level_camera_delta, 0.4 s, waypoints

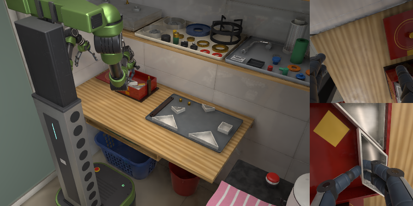R -191 1072 1764, -10 98 -15, -54 -18 -82, 0, tips 0 -7 144, 12 7 146, -12 6 147. L -496 946 1807, 0 100 0, 86 0 52, 126, tips 0 75 145, 12 -74 147, -12 -74 147. Base. Camera 1183, 0 59 81, 100 1 0

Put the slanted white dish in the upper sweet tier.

R498524498499501499500t500521488i500480489m500479488 L500500500500501500500 B500500500
